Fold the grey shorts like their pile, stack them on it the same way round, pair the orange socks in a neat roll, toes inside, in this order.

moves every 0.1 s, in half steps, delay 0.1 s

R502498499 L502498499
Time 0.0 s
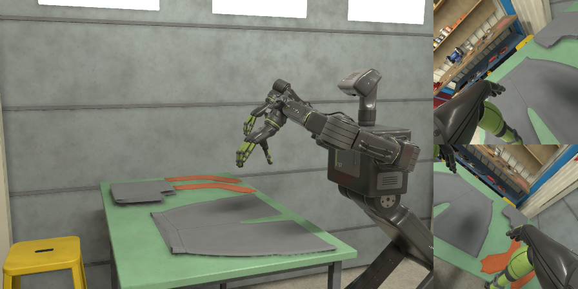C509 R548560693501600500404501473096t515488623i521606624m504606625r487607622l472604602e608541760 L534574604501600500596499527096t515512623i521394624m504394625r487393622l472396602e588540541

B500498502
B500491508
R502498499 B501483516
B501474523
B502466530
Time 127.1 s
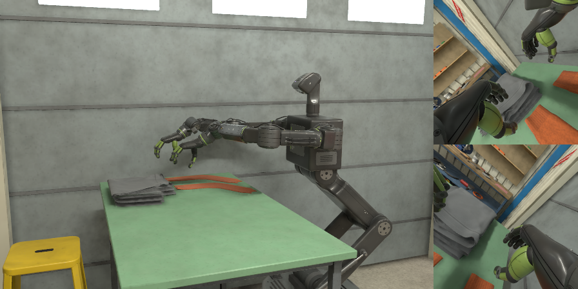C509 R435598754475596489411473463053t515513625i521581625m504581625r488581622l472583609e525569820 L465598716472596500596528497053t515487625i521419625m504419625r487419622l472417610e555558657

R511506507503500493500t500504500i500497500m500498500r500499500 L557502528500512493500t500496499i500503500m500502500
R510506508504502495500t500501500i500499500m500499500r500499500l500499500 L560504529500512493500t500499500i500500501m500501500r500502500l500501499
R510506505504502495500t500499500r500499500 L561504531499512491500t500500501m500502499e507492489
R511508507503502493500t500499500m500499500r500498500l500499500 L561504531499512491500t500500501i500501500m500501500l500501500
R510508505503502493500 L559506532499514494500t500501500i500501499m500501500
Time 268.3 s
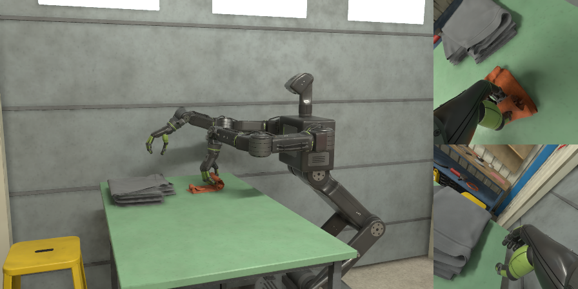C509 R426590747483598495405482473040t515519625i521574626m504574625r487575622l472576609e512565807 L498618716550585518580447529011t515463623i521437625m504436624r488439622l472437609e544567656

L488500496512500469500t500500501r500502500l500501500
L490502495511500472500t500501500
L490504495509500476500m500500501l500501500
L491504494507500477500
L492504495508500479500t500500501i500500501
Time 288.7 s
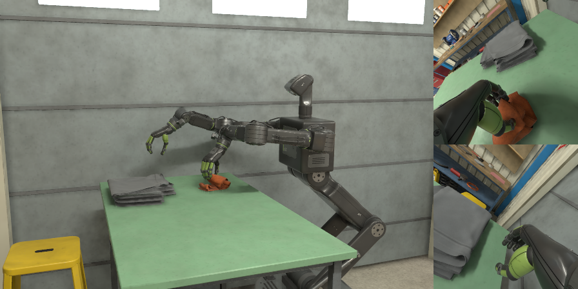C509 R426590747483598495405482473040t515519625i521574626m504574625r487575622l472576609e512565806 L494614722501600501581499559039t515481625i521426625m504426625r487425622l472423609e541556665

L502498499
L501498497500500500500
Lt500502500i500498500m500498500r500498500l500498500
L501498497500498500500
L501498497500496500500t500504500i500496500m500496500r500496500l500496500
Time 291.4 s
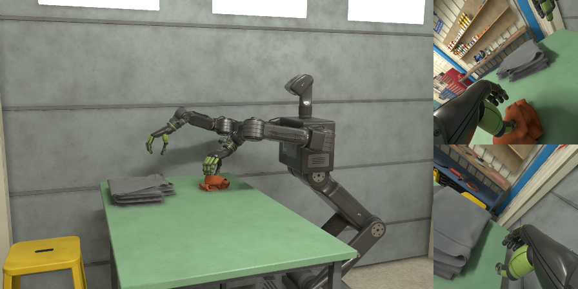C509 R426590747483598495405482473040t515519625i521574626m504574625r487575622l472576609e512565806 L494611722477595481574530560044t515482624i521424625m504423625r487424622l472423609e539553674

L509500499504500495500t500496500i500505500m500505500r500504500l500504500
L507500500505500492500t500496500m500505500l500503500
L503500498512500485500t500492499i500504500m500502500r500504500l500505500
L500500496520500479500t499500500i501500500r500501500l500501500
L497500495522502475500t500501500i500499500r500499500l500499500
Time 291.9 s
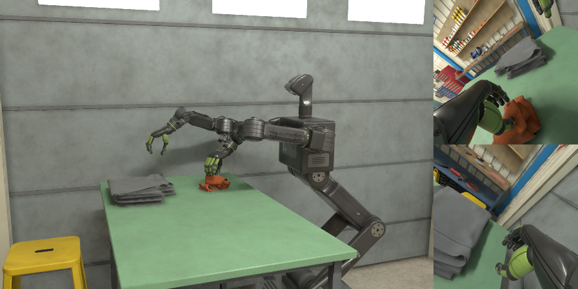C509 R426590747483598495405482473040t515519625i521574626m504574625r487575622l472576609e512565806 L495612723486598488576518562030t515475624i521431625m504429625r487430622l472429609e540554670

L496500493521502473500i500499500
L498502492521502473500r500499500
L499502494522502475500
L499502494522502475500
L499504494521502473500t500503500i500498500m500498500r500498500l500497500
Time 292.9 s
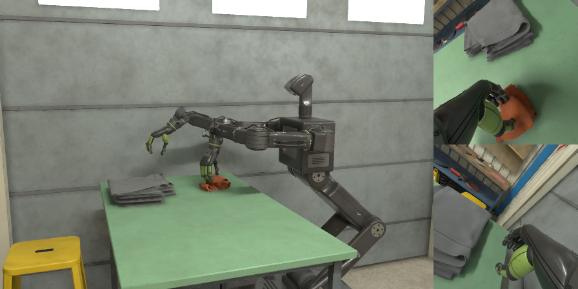C509 R426590747483598495405482473040t515519625i521574626m504574625r487575622l472576609e512565807 L496614722535590525573457553041t515481624i521425625m504425625r487425622l472423610e542562660

L502504496514508477500t500505500i500496500m500496500r500496500l500496500
L504502500507508489500i500497500r500497500
L508502502502508499500t500505500i500495500m500496500r500495500l500496500
L511500503499508506500t500503500
L513500502497508507500t500504500i500496500m500495500r500495500l500495500
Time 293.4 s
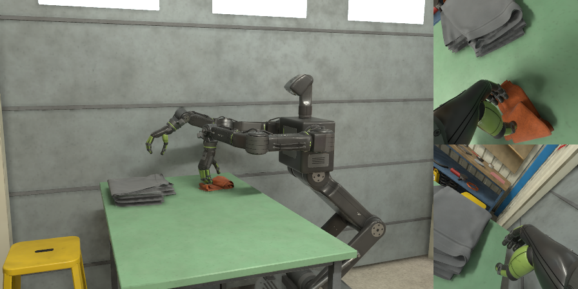C509 R426590747483598495405482473040t515519625i521574626m504574625r487575622l472576609e512565807 L497615722548583529571444543054t515488624i521419625m504419625r487418622l472416610e542565660

L510498501497506507500t500503500i500497500
L510500501495506508500t500505500i500496500m500495500r500496500l500496499
L513502502492506514500
L517502504489506523500t500504500i500496500m500496500r500496500l500497499
L518502506486504527500t500503500
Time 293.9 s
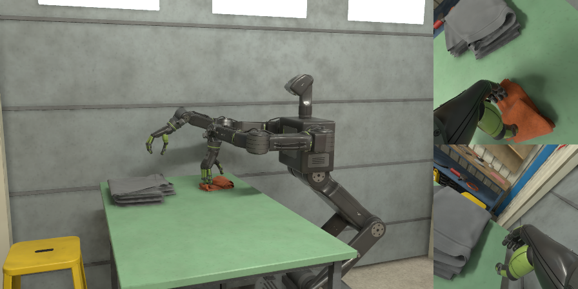C509 R426590747483598495405482473040t515519625i521574626m504574625r487575622l472576609e512565807 L499616723540589521579454541065t515493624i521413625m504413625r487413622l472411609e543564658

L518504506486504527500
L515506505486502527500
L512508504487502529500
L510510505487502529500e499488506
L511510503485502528500t500498500i500501500r500502500l500502501
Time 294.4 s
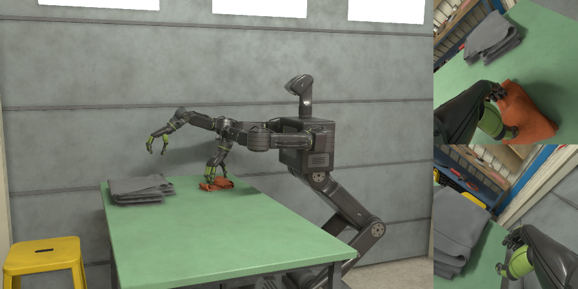C509 R426590747483598495405482473040t515519625i521574626m504574625r487575622l472576609e512565806 L502619724515599508589483543069t515495624i521411625m504411625r487410622l472409608e543561658

L508510502486502530500t500494500i500503500m500502500r500506500l500506501
L506510501487502529500t500499500i500501500m501500500r500503500l500503501
L504506500492502517500t501500500i500501500m500502500r500499500l500499500
Lt500501500r500498500
hold
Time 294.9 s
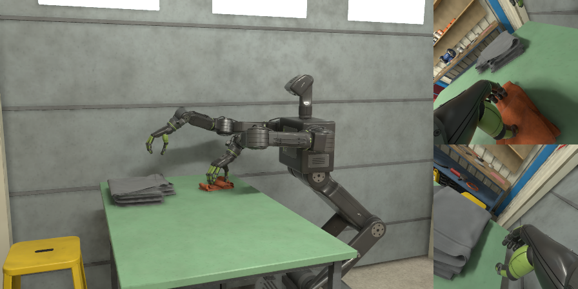C509 R426590747483598495405482473040t515519625i521574626m504574625r487575622l472576609e512565806 L502621724494600497591507542066t515493624i521413625m504412625r487413622l472411609e542560661

hold
L502486499502500496500t500501500
L501470497504500491500
L503462498503498493500
L512462504500496500500t500498500i500501500r500504500l500504500
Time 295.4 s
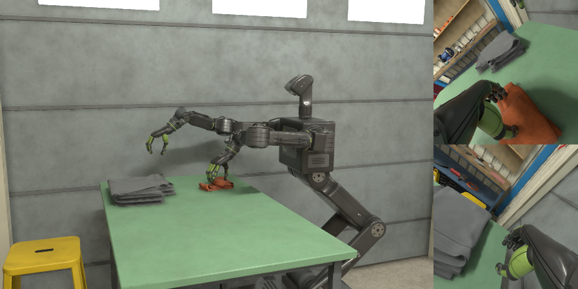C509 R426590747483598495405482473040t515519625i521574626m504574625r487575622l472576609e512566806 L502616724498600499590502543066t515494624i521413625m504413625r487413622l472411609e543558660

L530474519499492506500m500501500r500501500l500499500
L545490531496490509500r500503500l500502500e487490541
L544500529493492511500t500494500i500503500m500502500r500504500l500505500e487488548
L537504526492494514500t500499500i500501500m501500500r500501500l501502500e490482548
L532508522491494515500t500495500i500503500m500502500r500499500e492474552
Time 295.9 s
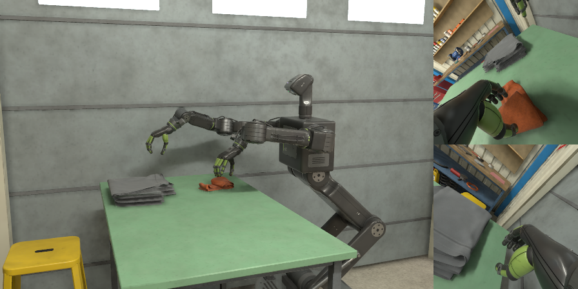C509 R426590747483598495405482473040t515519625i521574626m504574625r487575622l472576609e512565806 L511614730489599494587512548059t515489624i521416625m504414625r487417622l472417610e540554670

L531508521492494517500t500499500i500501500m500501500e493474558
L527512517490496518500t500501500m500502500e492500552
L520514509488496519500e490528541
L511510503491498512500e493526523
hold
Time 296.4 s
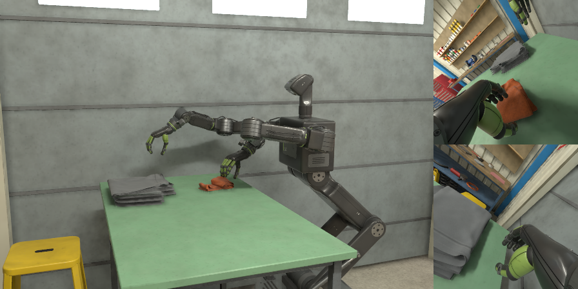C509 R426590747483598495405482473040t515519625i521574626m504574625r487575622l472576609e512565806 L516617734474595484581530550058t515490624i521417625m504416625r487416622l473414609e538555682

hold
hold
L504510500498498504500t500499500i500501500r500501500l500501500
L506522501497498507500r500503500l500503500e496528512
L504526502499500506500t500495500i500503500m500501500e496536509
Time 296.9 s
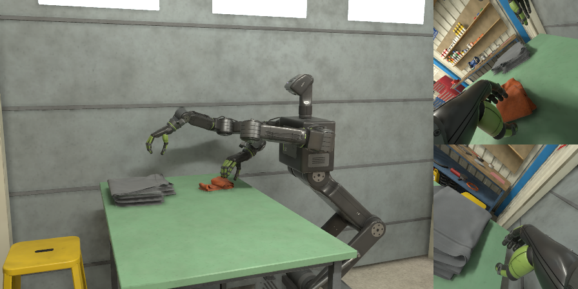C509 R426590747483598495405482473040t515519625i521574626m504574625r487575622l472576609e512565806 L516619734472594483580533550058t515489624i521417625m504416625r487417622l473415610e537558684

L501520497i500505500m500505500r500504500l500503500e498526501
L500510496498502504500t500496500r500504500l500503500
L500504496498502504500t500496500i500505500m500505500r500505500l500503500
L498500497499500506500t500496500i500504500m500505500r500505500l500503500
L497500495497500507500t500496500i500505500m500505500r500505500l500503500
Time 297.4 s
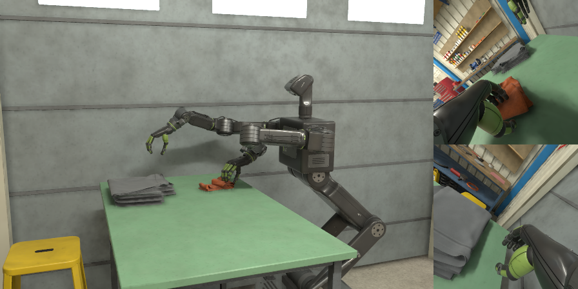C509 R426590747483598495405482473040t515519625i521574626m504574625r487575622l472576609e512565806 L515623733468593481579537549044t515483624i521424625m504423625r487424622l473420610e537561685

L498500497496500505500t500496500i500504500m500505500l500503500
L498500497498500504500t500499500i500501500m500501500r500505500l500507500e501492509
L500500496498500504500t500494499i500504499m500502499r500505500l500507500e501488509
L500500496498498504500t500490498i500506499m500503499r500505500l500506500e500492507
L500498496498498504500t500490498i500506499e501494509
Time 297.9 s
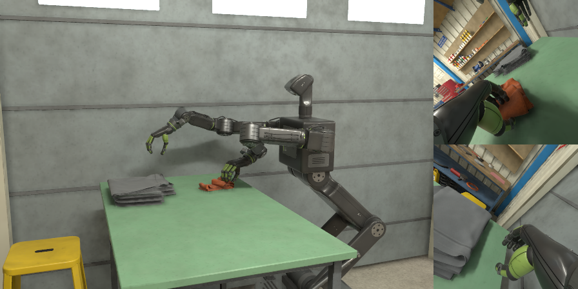C509 R426590747483598495405482473040t515519625i521574626m504574625r487575622l472576609e512565806 L514623732465591478578541548031t515475623i521430625m504428625r487431622l473429610e537559687

L501498497498500504500t500493499i500505500m500503500r500502500l500502500e501494509
L501498497499500506500t500495500i500504500m500503500r500503500l500503500e501494509
L501498497499500506500i500504500m500503500e501494509
L500500496498500504500t500496499i500504499m500504500r500504500l500504500e502494511
L500498496498500504500t500496499i500504499m500504500r500504500l500504500e502494511
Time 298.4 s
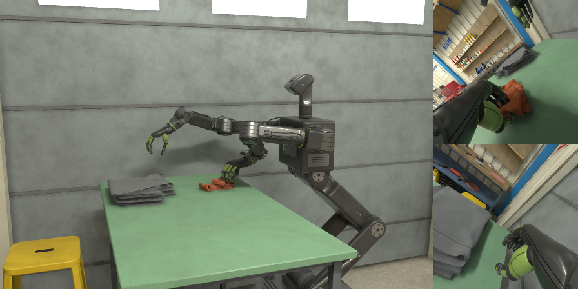C509 R426590747483598495405482473040t515519625i521574626m504574625r487575622l472576609e512565806 L513623732461589476576546547017t516466622i521436625m504433624r487435622l473433610e537557689

L501498497498498504500t500496499i500504499e501496509
L501498497m500502500r500502500l500502500
L501498497500498500500t500497500i500503500m500502500r500502500l500502500
L499498498500498500500m500502500r500502500
Lt500497500i499503500m500502500r500502500l500502500
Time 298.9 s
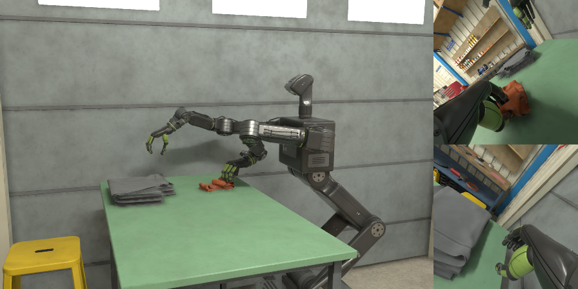C509 R426590747483598495405482473040t515519625i521574626m504574625r487575622l472576609e512565806 L513623731460588475574547548011t515463622i521439624m504436625r487439622l472438610e538557690

L502498499t500496499i499504499m500503499r500503500l500502500
Ll500502500
Lt501496499i500504499m500503500r500503500l500502500
hold
Lt501496499
Lt500495499i500504499m500502499l500501500
Lr500501499
Li500505499m500502499l500501500
L502496499502500496500t501495498m500502500r500502500l500501500
L501492497506500491500t501494498m500503500
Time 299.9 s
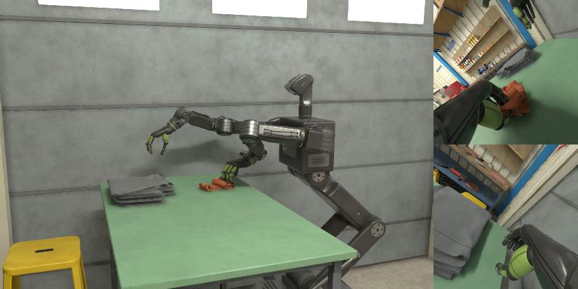C509 R426590747483598495405482473040t515519625i521574626m504574625r487575622l472576609e512565806 L513623731460588475574547548007t515462623i521441625m504439624r487443621l472442610e538557690

L500490496510500487500l500501500e499504461
L499488494512500481500e499522449
L497486495512502478500t500495499l500501500e501528448
L497484495515502479500e504510453
L496484493516500476500t500496499r500501500e508482463
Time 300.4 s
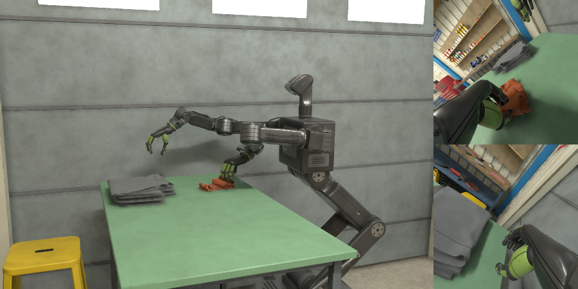C509 R426590747483598495405482473040t515519625i521574626m504574625r487575622l472576609e512565806 L512620731475596484581529551006t516463623i521442625m504441625r487445622l472443610e538560678

L494484494515500474500t500497499i500503499l500501500e510466466
L494484494517502473500t500498500i500502500e511472465
L496484493518502472500t500499500m500501500
L492484491520500471500r500501500
L492484491520500471500t500499500l500501500
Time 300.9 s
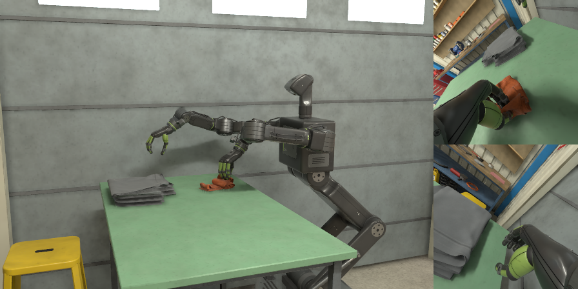C509 R426590747483598495405482473040t515519625i521574626m504574625r487575622l472576609e512565806 L512617730500600500585500553007t515464624i521442625m504441625r487445622l472444610e541555667

L492484491519500470500r500502499
L492484491519500470500t500499500i500501500
L489486490520500471500
L489488490520500471500t500499500
L491490489518500472500
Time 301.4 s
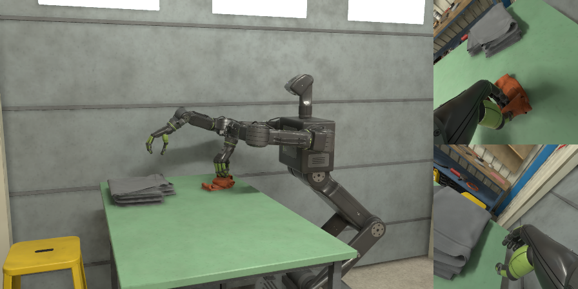C509 R426590747483598495405482473040t515519625i521574626m504574625r487575622l472576609e512565806 L510613729528594518580466550008t515465624i521442625m504441625r487447621l472445610e543559659

L491494489517500473500l501501500
L491494489516500476500m500501500
L490494492514500477500
L492496491512500478500
L492498491512500481500r500501500
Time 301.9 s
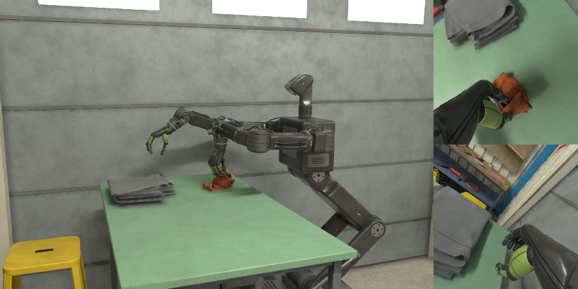C509 R426590747483598495405482473040t515519625i521574626m504574625r487575622l472576609e512565807 L507611727550581531569441543008t515465625i521442625m504442625r487447621l473446610e543564658

L492498491511500484500e498508504
L493498493509500485500e497504507
L497498495506500491500
hold
L501498497500500500500
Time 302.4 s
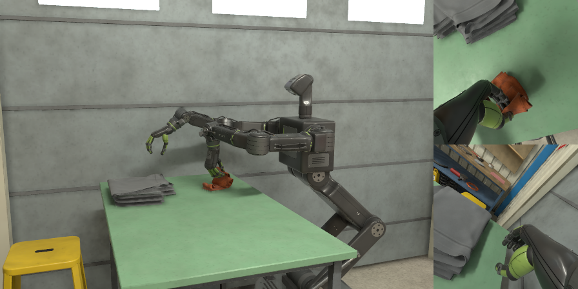C509 R426590747483598495405482473040t515519625i521574626m504574625r487575622l472576609e512565807 L506611725559571538560429537008t515465625i521442625m504442625r487448621l473446610e543565658

L502498499
hold
hold
L498496497501500497500i500501500
L494496494504500495500t500497499r500498500l500498500
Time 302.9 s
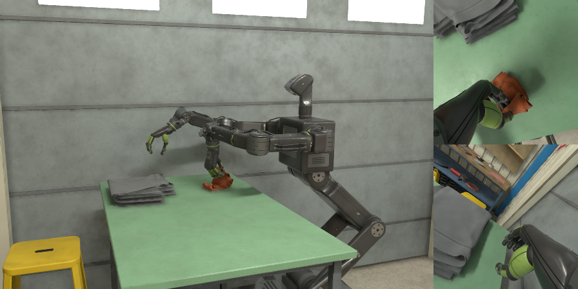C509 R426590747483598495405482473040t515519625i521574626m504574625r487575622l472576609e512565807 L505611725560570538560429537008t515465625i521442625m504442625r487448621l473446610e543565659

L492498491505500492500t500498500r500494500l500496500
L491498489505498492500r500498500l500498500
L489498490505498492500t500494499i500503499m500501500r500502500l500502500
L491498489505500492500t501489497i500506498m500503499r500504500
L491498489505500492500t501487496i499507498m500504499
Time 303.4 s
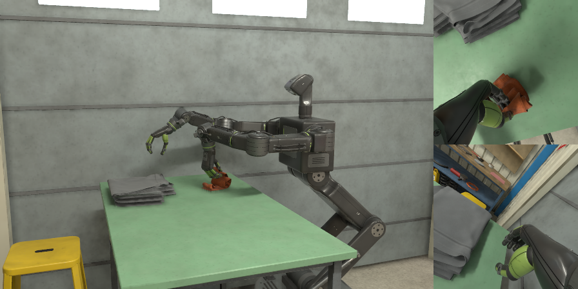C509 R426590747483598495405482473040t515519625i521574626m504574625r487575622l472576609e512565807 L502610723565564541554423534005t515463625i521443625m504442625r487447621l473445610e542567660

L488500488505498492500t501488496r501502500l500501500
L485500488503498493500i499507498l500501500
L487500487502500496500t501488496
L487502487502500496500r500501500
L487504487502498496500m500503499l500501500
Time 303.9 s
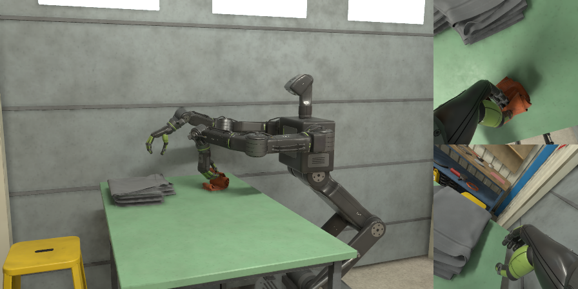C509 R426590747483598495405482473040t515519625i521574626m504574625r487575622l472576609e512565807 L498611720568559544549419532004t515462624i520443626m504443625r488449622l473447610e541568663

L487506487502498496500
L487506487502498496500i500507498
L487506487502498496500r500501500
L487506487503500498500m500504499
L487506487
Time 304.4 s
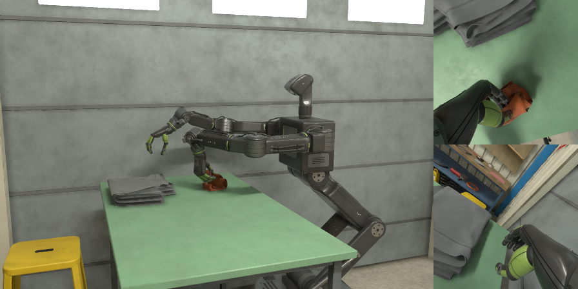C509 R426590747483598495405482473040t515519625i521574626m504574625r487575622l472576609e512565807 L494613717570555546546416531004t515462624i521444626m504444626r488449622l473448610e540569666

L487506487502500499500t501487496i500508497
L488508488501500497500
L489508490501500497500r500501500l500501500
L491508489
L493508488
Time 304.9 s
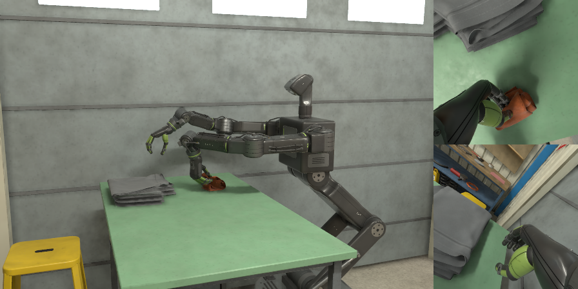C509 R426590747483598495405482473040t515519625i521574626m504574625r487575622l472576609e512565807 L490615714571553547544415530003t515462625i522444626m504444626r488450622l473448610e539570670

L494508490
L494508490
L495508491
L496506493
L496506493
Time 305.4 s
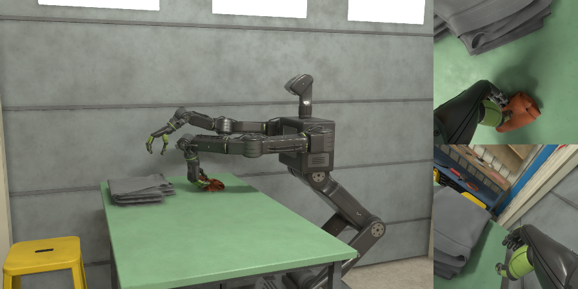C509 R426590747483598495405482473040t515519625i521574626m504574625r487575622l472576609e512565807 L487618712571553547544415530003t515462625i522444626m504444626r488450622l473449610e538570674

L497506495
hold
hold
hold
hold
L502498496499500503500
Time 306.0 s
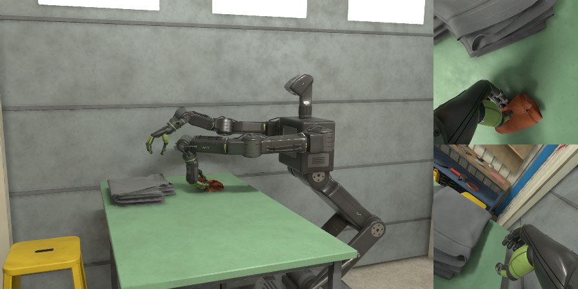C509 R426590747483598495405482473040t515519625i521574626m504574625r487575622l472576609e512565807 L486619711571553547544415530003t515462625i522444626m504444626r488450622l473449610e538571676

L501498494497500507500
L501498494495500508500
L500498496495500510500
L499498494493500511500
L499498494493498511500
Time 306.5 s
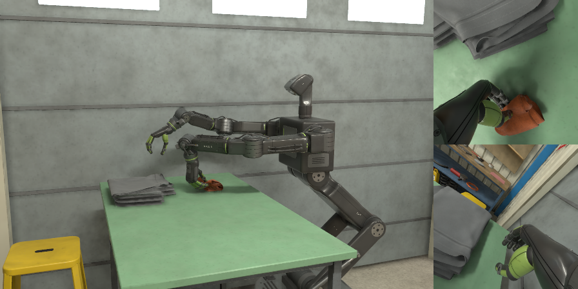C509 R426590747483598495405482473040t515519625i521574626m504574625r487575622l472576609e512565807 L485619710566561544551420533003t515462625i522444626m504444626r488450622l473449610e539570671

L499498494491498512500
L497500495492500514500
L497500495494500513500
L497500495493500511500e503488489
L499498494494500509500
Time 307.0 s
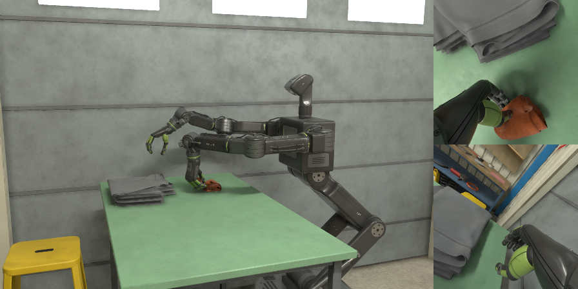C509 R426590747483598495405482473040t515519625i521574626m504574625r487575622l472576609e512565807 L483620708558571540559430539003t515462625i522444626m504443626r488450622l473449610e540568665

L500498496495500508500
hold
hold
hold
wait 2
L503498501495500508500
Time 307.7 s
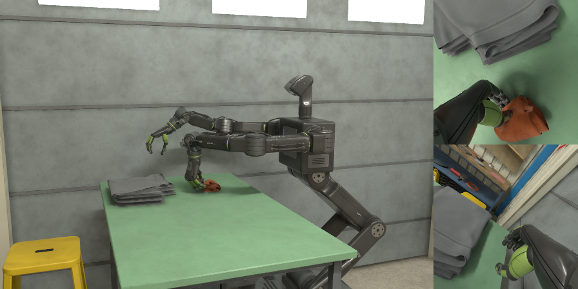C509 R426590747483598495405482473040t515519625i521574626m504574625r487575622l472576609e512566806 L483621708556574538561432541003t515462625i522444626m504443626r488450622l473449610e541567664

L502496499490498513500t500492497i499505498m500502498r500498500l500497500
L501494497488496515500t500499499i499500499m500499499r500493500l500494500
L502496499489498516500t500505500i499496499m500496499r500492500l499489500
L502496499485500521500t500506500i500496500m500496500r500492500l500493500
L502494499482502525500t500507500i500495500m501495500r500492500l500494500
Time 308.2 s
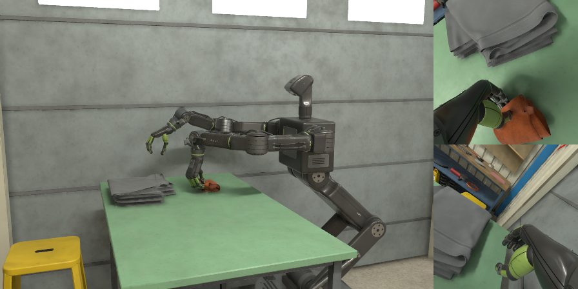C509 R426590747483598495405482473040t515519625i521574626m504574625r487575622l472576609e512566806 L482621707544585530570447549011t515466624i521440625m504440625r488442622l472439610e542565660

L503494501483502527500t500506500l500495500
L502494499482502528500i500496500m500496500r500495500l500494500
L502492499482500528500
L503492501482498528500t500502500i500497500m500497500r500496500l500496500
L503492501482498528500t500502500m500498500
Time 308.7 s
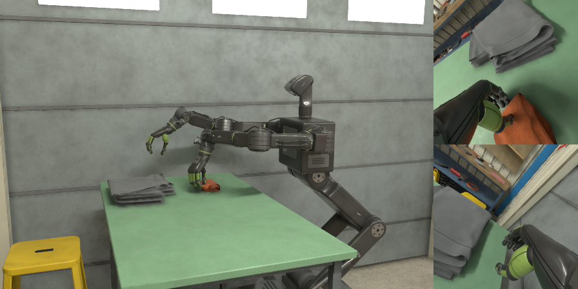C509 R426590747483598495405482473040t515519625i521574626m504574625r487575622l472576609e512566806 L481620707520597513580476555023t515472624i521434625m504434625r488434622l472432610e544561656

L503492501482498525500t500503500i500497500m500497500r500497500l500497500
L504490500485500521500
L504484502486502520500t500503500i500497500m500497500r500497500l500497500
L503482501488502519500
L504478502487502517500t500505500i500495500m500496500r500495500l500495500e500480504
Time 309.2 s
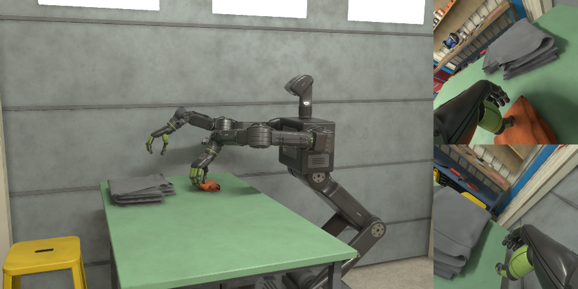C509 R426590747483598495405482473040t515519625i521574626m504574625r487575622l472576609e512566806 L481617706499600499583501556031t515476624i521430625m504430625r487429622l472428610e544558657

L508464502490500513500i500496500e501470506
L510450505493498511500t500505500i500495500m500495500r500496500l500495500
L515452509499498503500t500504500m500496500r500497500
L516462511504498495500
L513480506i500499500
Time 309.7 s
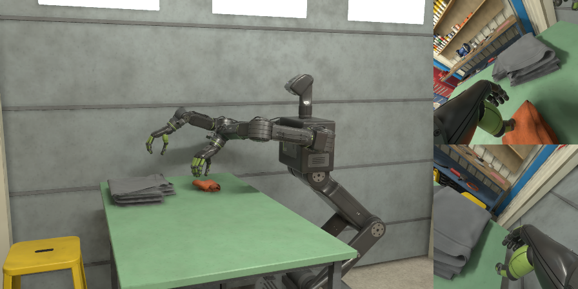C509 R426590747483598495405482473040t515519625i521574626m504574625r487575622l472576609e512565807 L483607708493600495582509557043t515482624i521424625m504424626r487424622l472422610e545551658

L507492503501500497500
hold
hold
L506500499502496499500t500503500i500497500m500497500r500497500l500496500
L511502498502492499500t500506500i500494500m500494500r500494500l500494500
